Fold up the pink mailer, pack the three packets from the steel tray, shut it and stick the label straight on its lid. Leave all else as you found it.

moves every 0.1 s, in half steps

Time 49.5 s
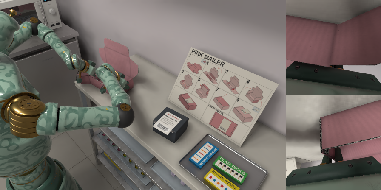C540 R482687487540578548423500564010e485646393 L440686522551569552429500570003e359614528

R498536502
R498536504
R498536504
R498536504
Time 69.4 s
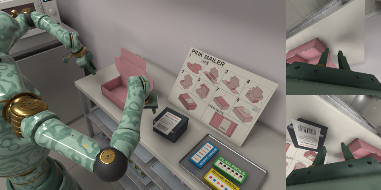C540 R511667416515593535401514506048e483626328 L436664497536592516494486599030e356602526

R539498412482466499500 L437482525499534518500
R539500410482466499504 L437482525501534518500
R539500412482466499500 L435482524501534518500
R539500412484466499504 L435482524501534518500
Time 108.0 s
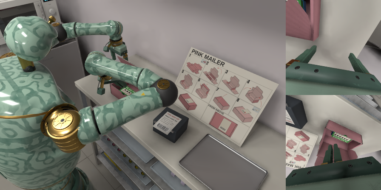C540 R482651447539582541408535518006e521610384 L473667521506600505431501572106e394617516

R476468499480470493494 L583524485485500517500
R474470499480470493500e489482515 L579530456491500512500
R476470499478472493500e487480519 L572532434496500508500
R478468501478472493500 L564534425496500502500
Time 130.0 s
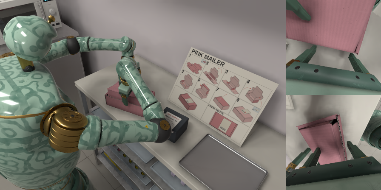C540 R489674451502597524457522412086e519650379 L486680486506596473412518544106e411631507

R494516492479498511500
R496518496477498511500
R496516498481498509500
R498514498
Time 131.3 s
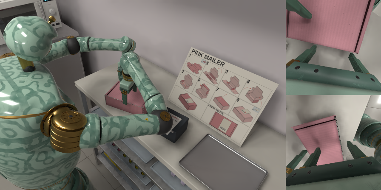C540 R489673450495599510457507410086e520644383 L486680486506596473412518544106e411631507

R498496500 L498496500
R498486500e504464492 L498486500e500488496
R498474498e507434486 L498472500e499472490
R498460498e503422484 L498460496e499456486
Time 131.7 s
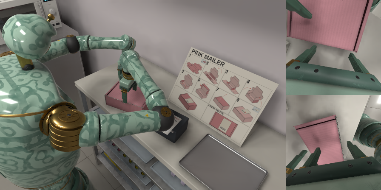C540 R489670450495599510457507410086e521636382 L486677486506596473412518544106e411628506

R496452498e499422488 L498454496e499450486
R498444500e497418490 L500444500e499446486
R500450500e495428490 L500450500e499452486
R500456498e493440490 L500456498e499456486
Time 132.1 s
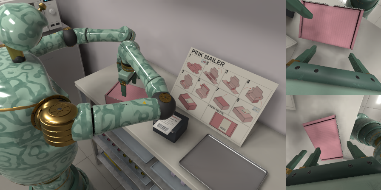C540 R488660450495599510457507410086e520619380 L486667486506596473412518544106e411617503

R498460498e492446492 L498460498e499460486
R498458500e492446494 L498458500e499458486
R498458500e492446494 L498458500e499458486
R498456500e492446494 L500458500e499458486
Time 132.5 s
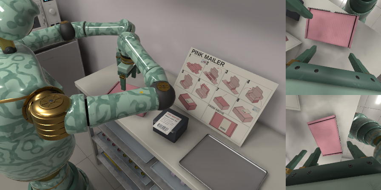C540 R488650450495599510457507410086e518607378 L486657486506596472412518544106e410608500

R500458498e492448494 L500458500e501460486
R500456500e492446494 L500458498e501458488
R500460500e492452496 L500462498e501462488
R500462500e492454496 L500462500e501464488
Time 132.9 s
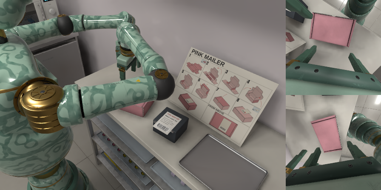C540 R488641450495599510457507410086e517596377 L486648486506596472412518544106e411599497

R500462500e494452496 L498462500e501464488
R498460500e494450496 L498460500e501462488
R498462500e494450496 L500462500e501462488
R500468500e494456496 L500468500e503468488
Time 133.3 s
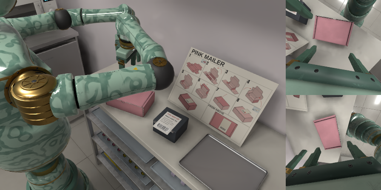C540 R488633450495599510457507410086e515585377 L486640486506596472412518544106e411591494

R500478500e496466498 L500480500e503478488
Re498482498 Le500492494
hold
hold
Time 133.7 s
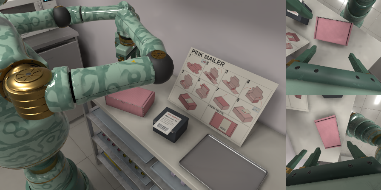C540 R488630450495599510457507410086e515581376 L486638486505596472412518544106e411588493

hold
R498498498
R502500496502500498496
R523512489513502491500
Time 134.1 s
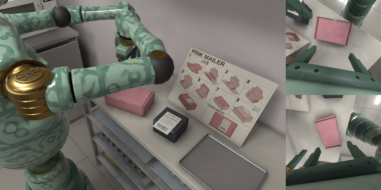C540 R489630450496599511457508410081e515581376 L486638486506596472412518544106e411588493

R543522480525504483495
R553528475531506480500
R553528475533506480496
R553528477533506480500
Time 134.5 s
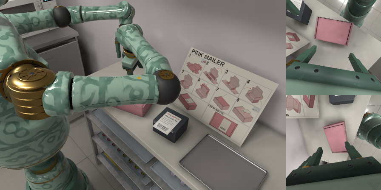C540 R499636445510595531457532416072e519589361 L486638486506596472412518544106e411588493

R553528477531506480495
R553530477531506480500
R553528477533506478495 L500500498502500500490
R553528477533506478500 L505508490506498500500
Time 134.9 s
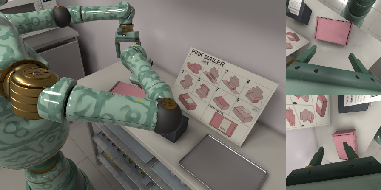C540 R511643440525582552460557428062e518598343 L486638486506596473412517544106e411588493

R551528475533506480496 L509518482512498501479
R548528471531506480500 L513524479516498501500
R542528464531506478492 L515524477516498499489
R533532448529508480500 L513524477518498499500
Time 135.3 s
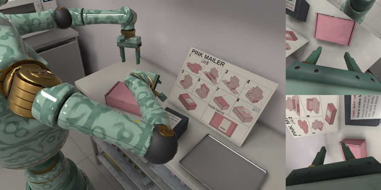C540 R520648435537566566467575443050e513605327 L489642483505598482411513544074e413589490

R520536427525510483493 L513524477518498499489
R505536410521510487500 L513524479518498499500
R495534402517510487492 L513524477516498499489
R489534399517512487500 L515524477516498499500
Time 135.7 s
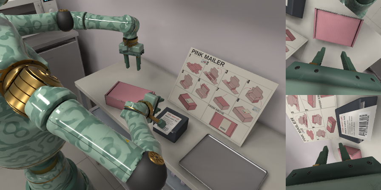C540 R523657416549548573474588460035e505605309 L492648477506600496410507544052e417591487

R487532401517512489495 L515524479518498499491
R489530409515510489500 L513522481516498499500
R492524425513508491500 L511520481514498501494
R496512458508504494500 L509516484512498501500
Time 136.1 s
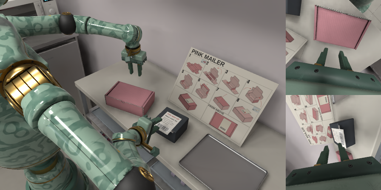C540 R520663396557536574478593472030e500601299 L495653473506600508410502543037e421592481

R499504486 L507514488510498499500
L504508494506500498500
hold
R500498500
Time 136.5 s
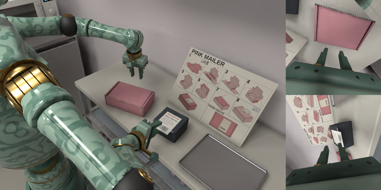C540 R520664395558534574479594473030e499601298 L496655471506599513410500543037e423593479

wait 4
L498498502
hold
hold
hold
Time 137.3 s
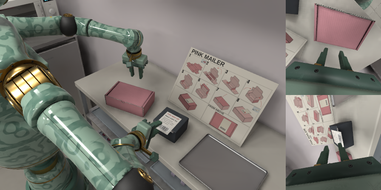C540 R520664395558534574479594473030e499601298 L496655472506599513410500543037e422593479

R500514502511500491497e499524510
R500530504521502483495e495552520
R498536504525502479500
R498536506523500481500
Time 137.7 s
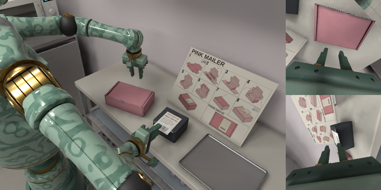C540 R520669395561519577488598485025e498610301 L496655472506599513410500543037e422593479

R505528514519500485500
R515522525513500489500
R520512529506500494500
R521504527
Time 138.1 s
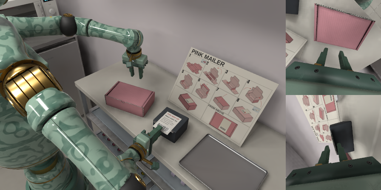C540 R523674400561505579497600496025e496620307 L496655472506599513410500543037e422593479

R513500515
R504500504500500500500
hold
R498498500500500500475
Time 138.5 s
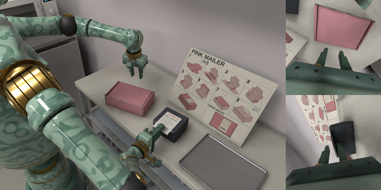C540 R524674402562505579497600496025e496621308 L496655471506599513410500543037e422593479

hold
hold
hold
hold
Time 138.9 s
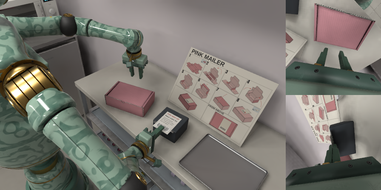C540 R524674402562505579497600495000e496620308 L496655472506599513410500543037e422593479

hold
R498474496502498502500
R492448500502494502500
R478444527500488500500
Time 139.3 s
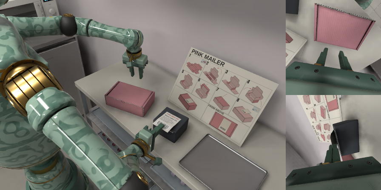C540 R524669402560506580497600496000e497617306 L496655472506599513410500543037e422593479

R467454562500486500500
R459472588500486500500
R458490600500486500500e509540555
R456498604502486500500e508546567
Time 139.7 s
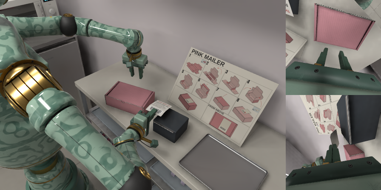C540 R516663419552506585497600495000e499621312 L496655472506599513410500543037e422593479

R454498604500486500500
R450500599500488500500
R443502591500488500500
R428508576
